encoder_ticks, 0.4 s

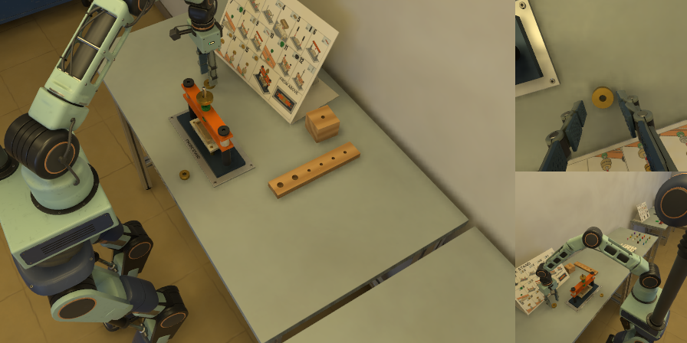R joints -22 53 13 80 -14 49 41, 534 300 53, -1 0 -100, 2 100 0, 49. Torso joints 375. Base. Camera 70 -792 1168, 29 51 -81, 86 -51 -1
1793,2652,2198,2955,1892,2607,2510,49,375,0,0,2048

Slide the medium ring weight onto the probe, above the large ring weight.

1791,2671,2194,2950,1890,2591,2511,49,374,0,0,2048
